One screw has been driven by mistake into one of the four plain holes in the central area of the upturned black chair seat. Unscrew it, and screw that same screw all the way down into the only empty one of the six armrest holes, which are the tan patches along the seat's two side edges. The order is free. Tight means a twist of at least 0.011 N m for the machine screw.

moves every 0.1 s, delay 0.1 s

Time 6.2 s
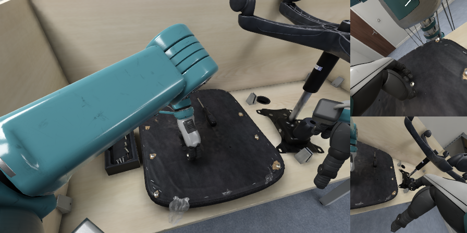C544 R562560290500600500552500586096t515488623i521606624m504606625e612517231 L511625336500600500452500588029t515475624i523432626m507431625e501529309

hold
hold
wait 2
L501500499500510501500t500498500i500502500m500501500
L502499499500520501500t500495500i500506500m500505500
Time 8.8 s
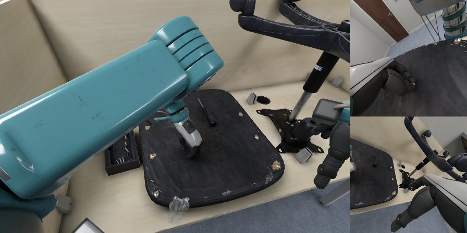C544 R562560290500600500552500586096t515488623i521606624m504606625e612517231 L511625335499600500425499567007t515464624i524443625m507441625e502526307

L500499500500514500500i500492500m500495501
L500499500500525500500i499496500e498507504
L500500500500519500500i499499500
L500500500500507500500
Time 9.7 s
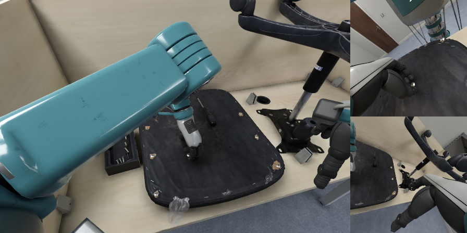C544 R562560290500600500552500586096t515488623i521606624m504606625e612517231 L511625335500600501445499583019t515470624i524436626m507436626e501528308

L512500497t501493498i500504499m500504498
L502501492t500498500i500501500m500501500
L488500490t500495499i500502499m499503499
L483500499t501490497i499504498m499504498
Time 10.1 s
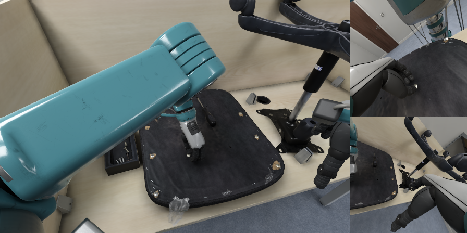C544 R562560290500600500552500586096t515488623i521606624m504606625e612517231 L511625333500600501444499583013t514467624i524439625m506439625e503527306

L487501510t503486496i499506498m499507497
L502501516t502490497
L515500516t500497499i500502500m500503499
L517502504t499506502i500498501m500501500
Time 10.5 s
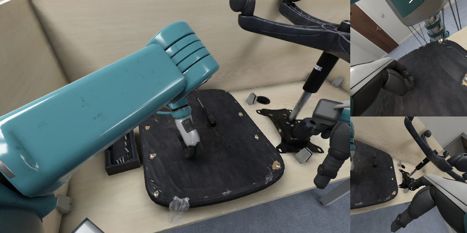C544 R562560290500600500552500586096t515488623i521606624m504606625e612517231 L511624338500600500445500583000t516455620i523443623m506444622e501530309

L512502491t499506502i500500501m501499501
L498501484t499511504i501497502m501496503
L486499487
L482500497t502505502
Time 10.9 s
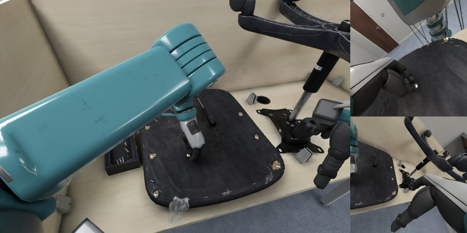C544 R562560290500600500552500586096t515488623i521606624m504606625e612517231 L511624333500600501445499583010t512466624i524440625m507440625e503527306

L486502509
L502501516t501501500
L516500515t500499500
L518501504
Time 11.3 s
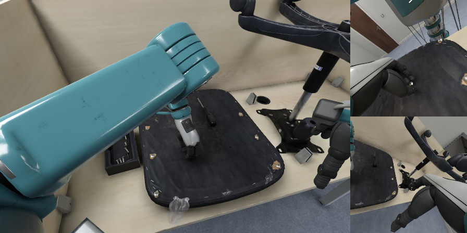C544 R562560290500600500552500586096t515488623i521606624m504606625e612517231 L511625338500600500445500583014t515468625i524439626m507439626e501530309

L512501491
L498500484500500500500
L486499486
L482500497
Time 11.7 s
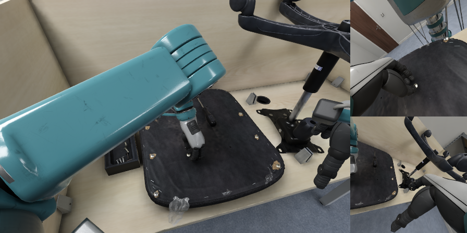C544 R562560290500600500552500586096t515488623i521606624m504606625e612517231 L511624333499600501445499583014t514468625i524439626m507439626e503528306

L487501509t502498499e491501510
L502501516e491505510
L516500515e495509507
L518501504t500501500m499503499e503506498
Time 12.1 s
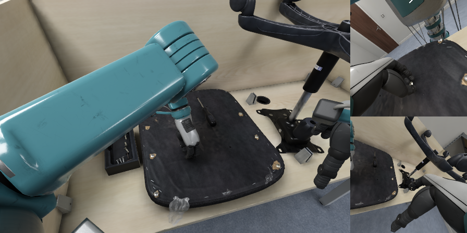C544 R562560290500600500552500586096t515488623i521606624m504606625e612517231 L511625338499600500445500583012t515466624i524439626m507439626e500529309

L512501490e509499491
L498501484e509495490
L486499486e504493495
L482500497t501499500e496496504
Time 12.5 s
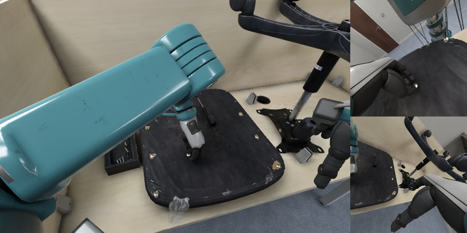C544 R562560290500600500552500586096t515488623i521606624m504606625e612517231 L511624333499600500445499583014t514469624i524439626m506440625e503528306

L487501509e491501510
L502501517e492506509
L516500515e496509506
L517501504e503506498
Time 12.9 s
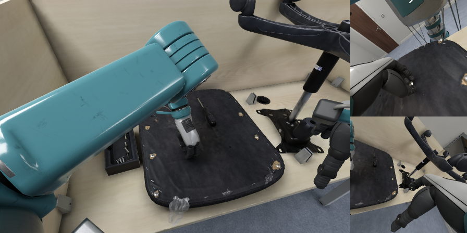C544 R562560290500600500552500586096t515488623i521606624m504606625e612517231 L511624338499600500445500583013t515467624i524439626m506439625e500529309

L512501491
L499501484i499501499
L487500486
L482500497
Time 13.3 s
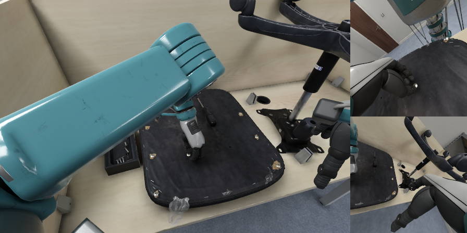C544 R562560290500600500552500586096t515488623i521606624m504606625e612517231 L511624333500600501445499583014t513469625i524440625m506440625e503527306

L486501508
L502501516
L516500515
L517501504
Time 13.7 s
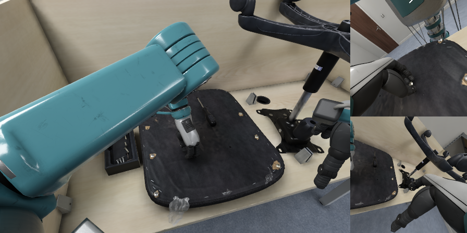C544 R562560290500600500552500586096t515488623i521606624m504606625e612517231 L511624337499600500445500583013t515467624i524439625m506439625e501530309

L512501491i500501500
L498501484
L486499486
L482500497
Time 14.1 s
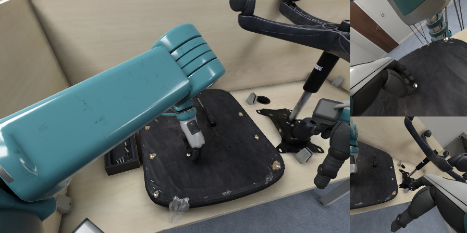C544 R562560290500600500552500586096t515488623i521606624m504606625e612517231 L511624333499600501445499583015t513469625i524440625m506440625e503527306

L487501509
L502501516e490506512
L516500515
L517501504
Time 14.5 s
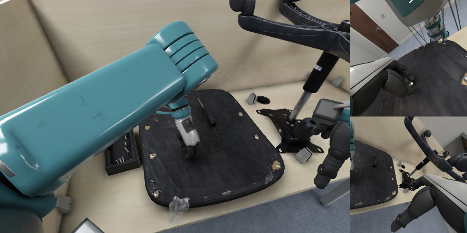C544 R562560290500600500552500586096t515488623i521606624m504606625e612517231 L511625338499600500445500583013t515467624i524439625m506439625e500529309

L513501492i500501500
L507501490
hold
hold
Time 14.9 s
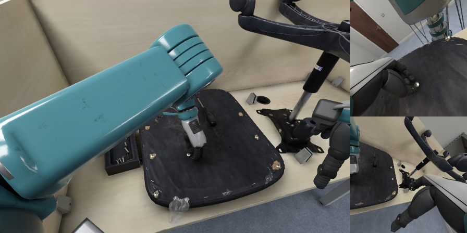C544 R562560290500600500552500586096t515488623i521606624m504606625e612517231 L515625335499600500445499583013t515467624i524439625m506440625e502529307

hold
hold
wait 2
L492500494t501501500i500498500m500498500
L483500490
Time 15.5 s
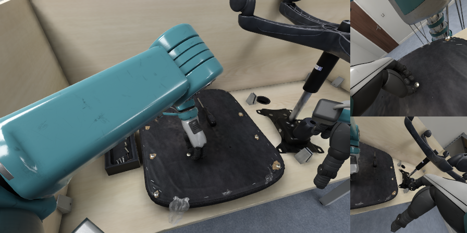C544 R562560290500600500552500586096t515488623i521606624m504606625e612517231 L514625335500600500445500583013t514467624i524439625m506440625e502528307

L481500497i500499500
L487501508
L502501516
L516501515
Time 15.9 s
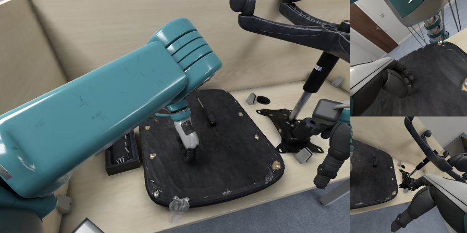C544 R562560290500600500552500586096t515488623i521606624m504606625e612517231 L508625335500600500445500583017t515469624i524438625m506436626e500528309

L518501503
L512500491
L498500485
L486499486
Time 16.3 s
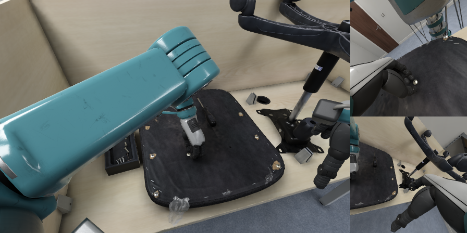C544 R562560290500600500552500586096t515488623i521606624m504606625e612517231 L514625335499600500445500583016t515469624i524438625m506438625e502528307

L483500497t501499500
L488501509t501497499
L502501516t500499500
L515500515
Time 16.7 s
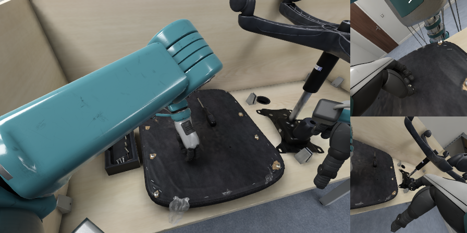C544 R562560290500600500552500586096t515488623i521606624m504606625e612517231 L509625335500600500445500583017t515469624i524438625m506436626e501529309

L517500503m500503499
L511500491
L498500484
L486499486
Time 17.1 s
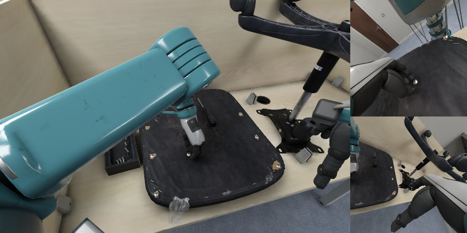C544 R562560290500600500552500586096t515488623i521606624m504606625e612517231 L514625335499600500445500583016t515469625i524438625m506438625e502528306

L483500497
L488501508t502497499
L502501516
L515500515
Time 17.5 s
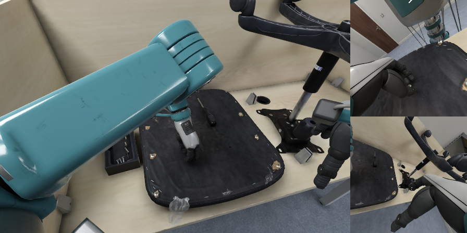C544 R562560290500600500552500586096t515488623i521606624m504606625e612517231 L509625335500600500445500583016t515469624i524438625m506436626e501529308

L517500503
L512500491m500501500
L498500485
L486500486
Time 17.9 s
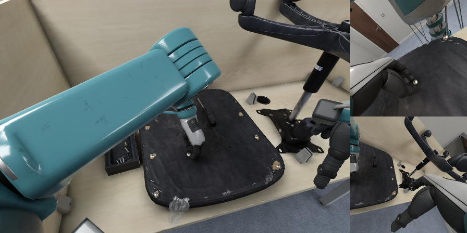C544 R562560290500600500552500586096t515488623i521606624m504606625e612517231 L514625335499600500445499583016t515469624i524438625m506438625e503529306

L482501497t501499500
L487501508t501497500
L502500516e490505512
L516500515
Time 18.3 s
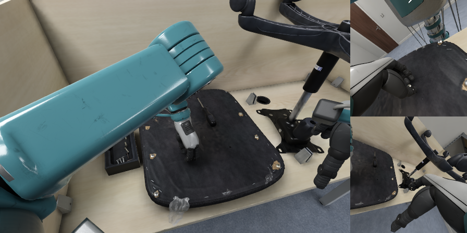C544 R562560290500600500552500586096t515488623i521606624m504606625e612517231 L508625335500600500445500583017t515469624i524438625m506436626e500529309

L517500504
L512500491
L499500484
L486500486
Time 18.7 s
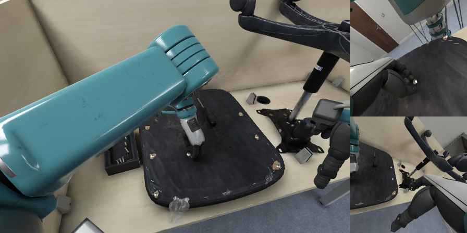C544 R562560290500600500552500586096t515488623i521606624m504606625e612517231 L514625335499600500445500583016t515468625i524438625m506438625e502528307

L482500497
L487500508t503496499
L502501515
L516501515
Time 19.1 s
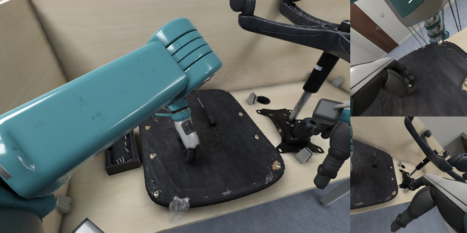C544 R562560290500600500552500586096t515488623i521606624m504606625e612517231 L508625335500600500445500583016t515468624i524438625m506436626e500528309

L517500504t500501500
L511500491
L498500484
L486499486
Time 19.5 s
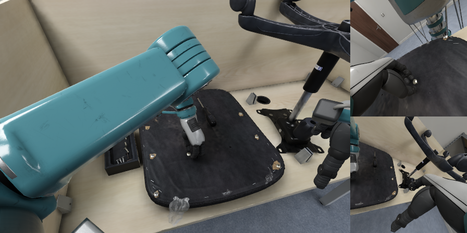C544 R562560290500600500552500586096t515488623i521606624m504606625e612517231 L514625335499600500445500583016t515469624i524438625m506438625e502528307

L483500497t501498500
L488500508t502496500
L502500516t501498500
L515500515
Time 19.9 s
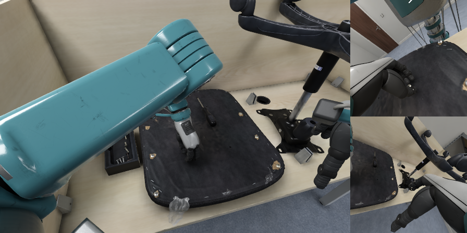C544 R562560290500600500552500586096t515488623i521606624m504606625e612517231 L509625335500600500445500583017t515469625i524438625m506436626e501529309

L517501503
L513500492
L507500490
hold
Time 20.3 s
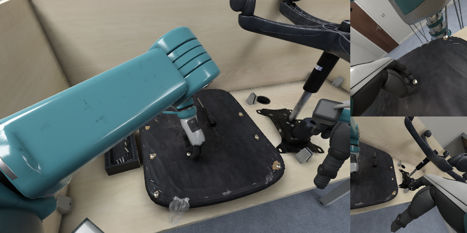C544 R562560290500600500552500586096t515488623i521606624m504606625e612517231 L514625335499600500445499583015t515468625i524438625m506438625e502529307

hold
L500500500
hold
hold
hold
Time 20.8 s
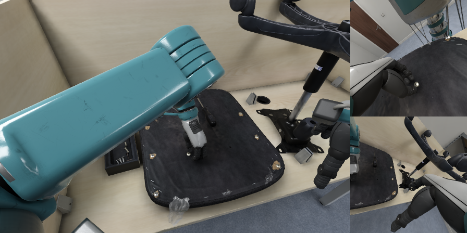C544 R562560290500600500552500586096t515488623i521606624m504606625e612517231 L515625335499600500445500583016t515469625i524438625m506438625e502529307

L491500494t500499499
L483500490
L481500497
L487500508
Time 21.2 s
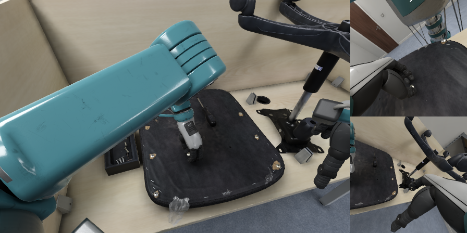C544 R562560290500600500552500586096t515488623i521606624m504606625e612517231 L509625333500600500445500583016t515469624i524438625m506438625e502527307

L502500516
L516500515t500500501
L517500503
L512499491
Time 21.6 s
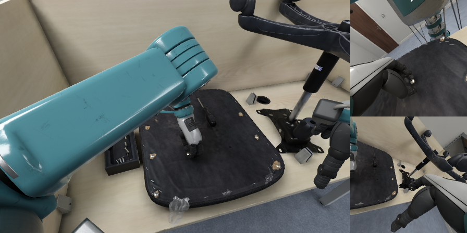C544 R562560290500600500552500586096t515488623i521606624m504606625e612517231 L513625337499600500445500583016t515469624i524436626m506438625e501530308

L498499485
L486499487
L482501497
L487501508t502496499
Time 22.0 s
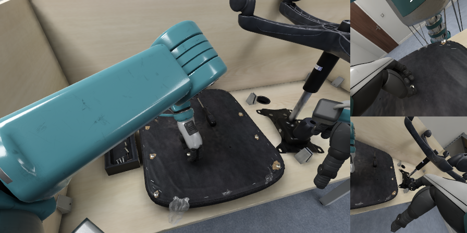C544 R562560290500600500552500586096t515488623i521606624m504606625e612517231 L510624333500600500445499583017t514470625i524438625m506438625e503527306

L502500515t501498499e491504510
L516500515t501500500
L518500504
L512500491
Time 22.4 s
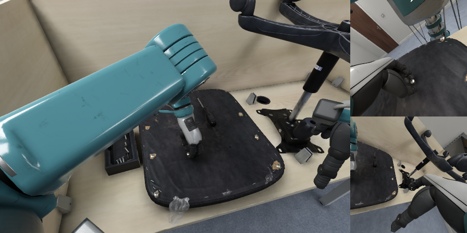C544 R562560290500600500552500586096t515488623i521606624m504606625e612517231 L513625337499600500445500583017t515469625i524436626m506438625e501530309

L498499484
L486500486
L482500497t501498499
L487500508t501496499
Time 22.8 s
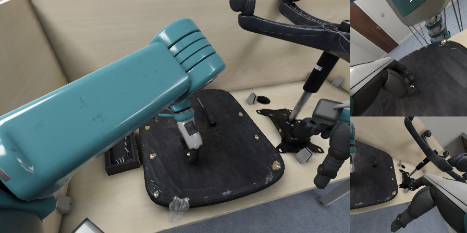C544 R562560290500600500552500586096t515488623i521606624m504606625e612517231 L510624333500600500445499583017t515470625i524438625m506438625e502527307

L502500516
L516501515
L517500503
L511500491
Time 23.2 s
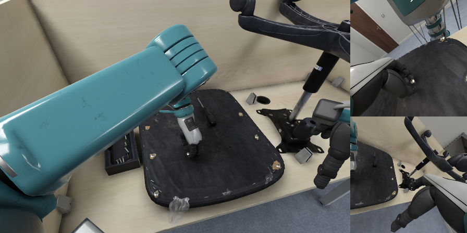C544 R562560290500600500552500586096t515488623i521606624m504606625e612517231 L513624337499600500445500583016t515468624i524436626m506438625e501530308

L498500484
L487500486
L483500497
L487500508t502496499
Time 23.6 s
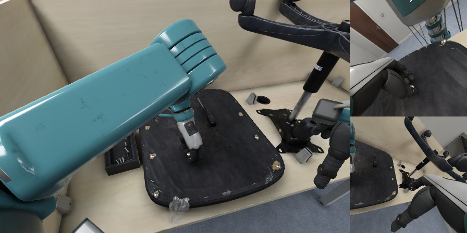C544 R562560290500600500552500586096t515488623i521606624m504606625e612517231 L510624333500600500445499583017t514470625i524438625m506438625e502527307

L502500516
L516500515
L517500504
L511500491
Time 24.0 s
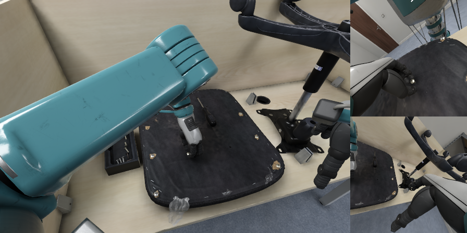C544 R562560290500600500552500586096t515488623i521606624m504606625e612517231 L513624337499600500445500583016t515468624i524436626m506438625e501530308

L498500484
L487499486
L483500497
L487500508t502496500
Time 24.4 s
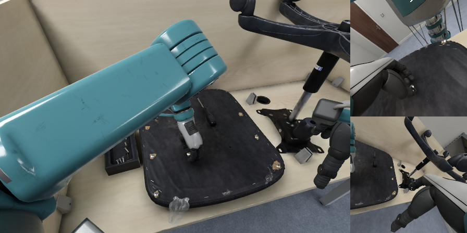C544 R562560290500600500552500586096t515488623i521606624m504606625e612517231 L510624333500600500445499583017t515470624i524438625m506438625e502527306

L501500515
L516500515
L518500504
L511500491
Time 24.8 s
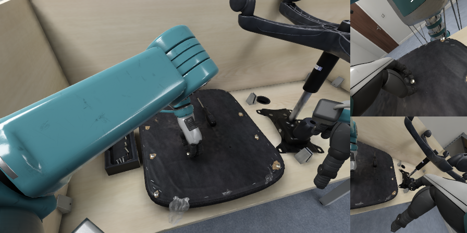C544 R562560290500600500552500586096t515488623i521606624m504606625e612517231 L513624337499600500445500583016t515468625i524436626m506438625e501530308

L498500484
L486500486
L482500497
L487500508t502496499e491500510
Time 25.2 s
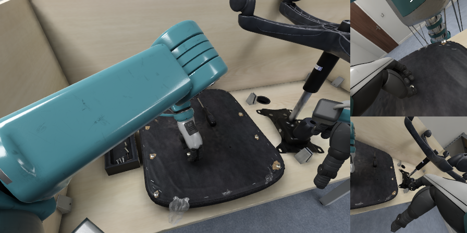C544 R562560290500600500552500586096t515488623i521606624m504606625e612517231 L509624333500600500445499583017t515470625i524438625m506438625e503527306

L502500516e490505512
L516500515
L518500503
L513500491
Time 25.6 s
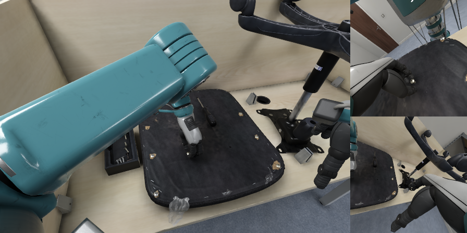C544 R562560290500600500552500586096t515488623i521606624m504606625e612517231 L513624337499600500445500583016t515468624i524436626m506438625e501529309

L507500490
hold
hold
hold
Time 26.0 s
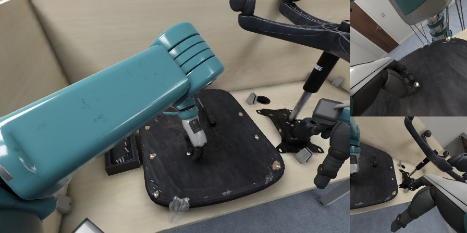C544 R562560290500600500552500586096t515488623i521606624m504606625e612517231 L515624335499600500445500583016t515469624i524438625m506438625e502528307

hold
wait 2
L491500494
L483500490
L481500497
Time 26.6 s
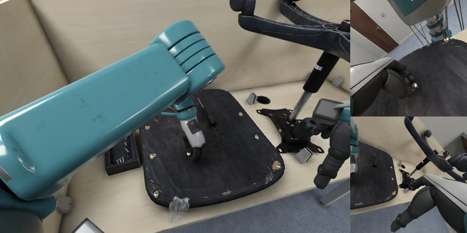C544 R562560290500600500552500586096t515488623i521606624m504606625e612517231 L511624333499600500445499583019t513472625i524438625m506438625e502527306

L487500508
L502500516
L516500515
L518500503
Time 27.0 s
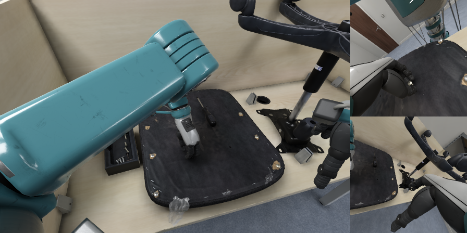C544 R562560290500600500552500586096t515488623i521606624m504606625e612517231 L511624337499600500445500583017t515468624i525435626m506437626e500529309

L512500491
L498499484
L486499486
L482500497
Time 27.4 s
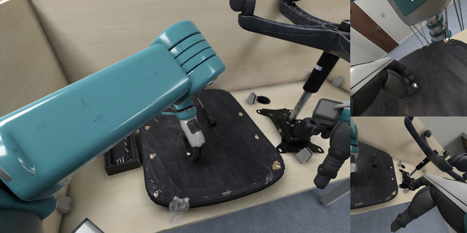C544 R562560290500600500552500586096t515488623i521606624m504606625e612517231 L511624333499600501445499583019t513472625i524438625m506438625e503527306

L487500508
L502500516
L516501515
L518500504
